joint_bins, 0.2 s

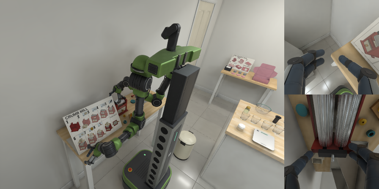R joints -38 9 117 -7 -80 -144, 458 111 150, -1 35 -94, -99 -13 -4, 84, tips 0 -53 145, 12 47 146, -12 49 146. L joints 101 -11 113 56 -107 41, 171 592 46, 41 50 -77, 78 -63 0, 32, tips 0 25 145, 12 -24 146, -12 -24 147. Torso joints 712. Base. Camera -421 886 981, 49 -69 -53, -76 -64 11

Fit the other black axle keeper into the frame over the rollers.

129 129 131 129 124 127 173 128 130 128 128 128 128 128 128 128 128 128 128 128 128 128 65 128 128 128 128 128 128 128 128 128 128 128 128 128
